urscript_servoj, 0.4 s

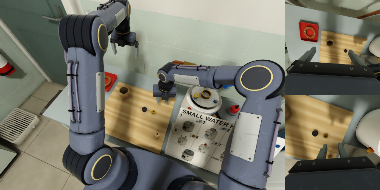R joints -17 61 23 85 -46 58 43, 464 62 151, 0 -1 -100, 35 -94 1, 36. L joints -8 41 -26 61 -3 77 -7, 582 316 311, 0 0 -100, 7 -100 0, 110. Torso joints 588. Base. Head 20 56. Camera 41 25 810, 53 19 -83, 34 -94 0
servoj([-0.3013, 1.0706, 0.4082, 1.4821, -0.8083, 1.0133, 0.7541]) # right
rq_move(171) # right
servoj([-0.1426, 0.7232, -0.4517, 1.0628, -0.0535, 1.3384, -0.1140]) # left
rq_move(0) # left
set_torso([0.588])
set_base([0.000, 0.000, 0.0000])
set_head([0.3452, 0.9706])

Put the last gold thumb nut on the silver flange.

servoj([-0.3209, 1.2757, 0.4179, 1.4248, -0.9538, 0.9284, 0.3887]) # right
set_head([0.3426, 0.9696])
